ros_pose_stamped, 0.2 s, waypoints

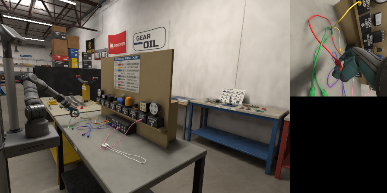R 369 239 956, 0 -40 -92, 100 -1 0, 3, tips 14 27 90, 15 49 91, 5 37 53. Base. Camera -20 -1224 1383, 63 76 -15, 77 -64 4
pose: {position: {x: 0.3694, y: 0.2392, z: 0.9563}, orientation: {x: 0.695, y: 0.689, z: -0.144, w: 0.145}}
gripper: {position: 0.0030}
thumb: {thumb_x: 0.0143, thumb_y: 0.0272, thumb_z: 0.0896}
index: {index_x: 0.0153, index_y: 0.0486, index_z: 0.0915}
middle: {middle_x: 0.0052, middle_y: 0.0368, middle_z: 0.0532}
base: {forward: 0.0000, left: 0.0000, turn_left: 0.000}

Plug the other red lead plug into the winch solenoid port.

pose: {position: {x: 0.3839, y: 0.2383, z: 1.0270}, orientation: {x: 0.664, y: 0.719, z: -0.138, w: 0.152}}
gripper: {position: 0.0000}
thumb: {thumb_x: 0.0158, thumb_y: 0.0362, thumb_z: 0.0857}
index: {index_x: 0.0171, index_y: 0.0386, index_z: 0.0856}
middle: {middle_x: 0.0052, middle_y: 0.0369, middle_z: 0.0531}
base: {forward: -0.0001, left: -0.0010, turn_left: 0.000}
